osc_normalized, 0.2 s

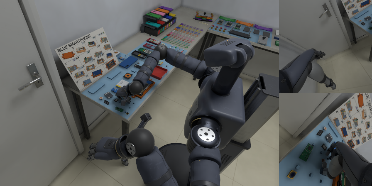R 525 -37 7, -6 -25 -97, 99 -17 -2, 13, tips 18 27 106, 18 66 108, 6 44 74, -10 40 66, -22 39 59. L 364 406 219, 0 0 -100, -100 0 0, 96, tips 15 12 123, 21 -106 124, 4 -106 125, -13 -107 122, -28 -104 102. Base. Camera 203 635 800, 23 -68 -69, -93 -37 7

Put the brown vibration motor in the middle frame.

[0.002, 0.009, -0.010, 0.292, -0.062, 0.093, 0.74, 0.000, 0.000, 0.000, 0.000, 0.000, 0.000, 0.000, 0.000, 0.000, 0.000, 0.000, 0.000, 0.000, 0.000, 0.000, 0.000, 0.000, 0.000, 0.000, 0.000, 0.000, -1.00, 0.000, 0.000, 0.000, 0.000, 0.000, 0.000, 0.000, 0.000, 0.000, 0.000, 0.000, 0.000, 0.000, 0.000, 0.000, 0.000, 0.000, 0.000]
